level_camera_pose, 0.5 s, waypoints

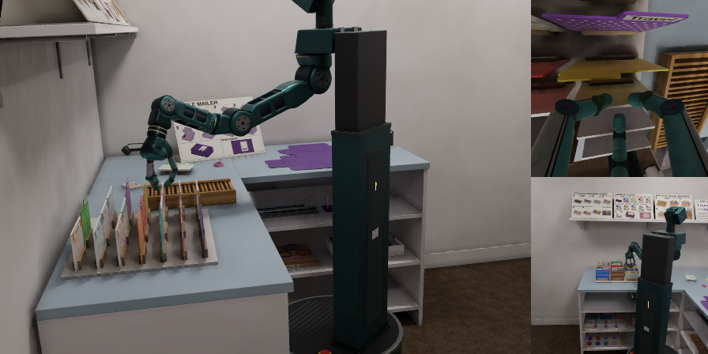R -356 470 1736, -2 98 18, 36 -16 92, 26, tips 0 -20 152, 19 11 152, -19 11 152. Base. Camera 603, -1 26 97, 100 4 0
R411617684498598518536484592026t500500500i500500500m500500500 B500500500

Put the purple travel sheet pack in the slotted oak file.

R412622684498598517536485592011t500510500i495497500m507496500
